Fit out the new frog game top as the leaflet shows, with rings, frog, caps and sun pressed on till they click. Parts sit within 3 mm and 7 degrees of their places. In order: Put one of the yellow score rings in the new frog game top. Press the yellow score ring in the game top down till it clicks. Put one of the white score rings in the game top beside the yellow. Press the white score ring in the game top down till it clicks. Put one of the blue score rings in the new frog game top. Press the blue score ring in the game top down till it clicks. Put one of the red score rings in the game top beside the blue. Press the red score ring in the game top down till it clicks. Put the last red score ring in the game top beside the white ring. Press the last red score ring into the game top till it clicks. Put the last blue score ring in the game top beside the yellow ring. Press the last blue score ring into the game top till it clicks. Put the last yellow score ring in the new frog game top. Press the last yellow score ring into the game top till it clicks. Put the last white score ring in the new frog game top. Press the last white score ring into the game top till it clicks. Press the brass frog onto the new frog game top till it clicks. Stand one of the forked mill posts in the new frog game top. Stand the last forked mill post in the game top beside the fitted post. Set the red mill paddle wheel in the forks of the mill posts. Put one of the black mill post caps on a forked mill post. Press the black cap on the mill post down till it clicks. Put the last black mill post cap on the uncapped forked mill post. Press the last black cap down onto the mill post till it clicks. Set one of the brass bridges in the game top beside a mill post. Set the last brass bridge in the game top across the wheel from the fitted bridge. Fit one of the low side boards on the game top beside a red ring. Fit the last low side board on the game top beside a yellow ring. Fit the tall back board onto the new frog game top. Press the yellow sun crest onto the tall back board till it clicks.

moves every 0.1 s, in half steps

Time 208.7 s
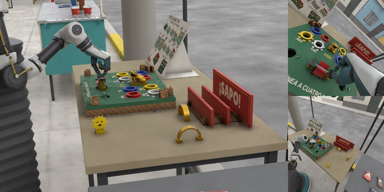C519 R451626697500600500598500518000t515539623i517554624m506544570r490540562l479540556e369611647

Rt500496501i499505501m500500504r500500504l500499504
Rt500504499i500496499m500500501r500500501l500500501
Rt501510496i501490496m500500497r500500498l500501498
Rt502515495i503486495r500500497l501500497
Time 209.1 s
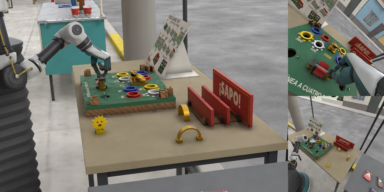C519 R451626697500600500598500518000t515541622i517553624m506544573r490540565l479539559e369611647

Ri502490496m500500497l501500497
R498504502t500501500i500499500m500500497r500500497l501501497
R496516501t500496501i499503501m500500497r500500497l500500498
R494526501t499493502i498507502m500500504r499500504l499500504
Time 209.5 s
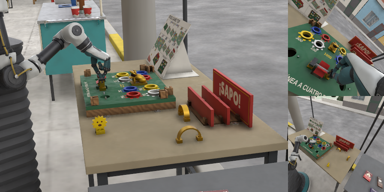C519 R450627697500600500598500518000t515541623i517553624m506544569r491540561l479540555e368611647

R494530501t500499500i499502500r499500504l500499504
R494534501t501506498i501495498m500500501r500501501l500500501
R494534499497500503500t502511496i502489496m500500497r500500497l501500497
Rt502511496r500500497
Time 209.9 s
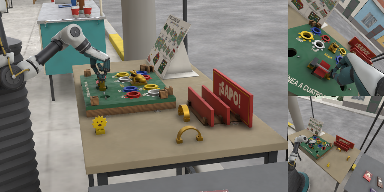C519 R450627697502600501598497518000t515543622i517553623m506544571r490540563l479539557e367611647

Ri502489496m500500497r500500497l501501498
Rt501510497m500500497r500500497l501501498
Rm500500497l500501498
R495536497m500500497r500501497l500500498
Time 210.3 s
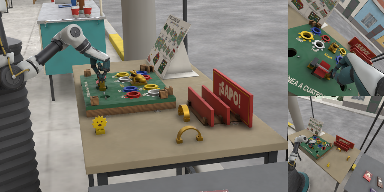C519 R450627697503600501598497518000t516543622i517552623m506544567r490540560l479540554e367611647

R494540499m500500497l500500498
R495542497m500500497r500501498l500501498
Rr500501498
R495542497m500501498
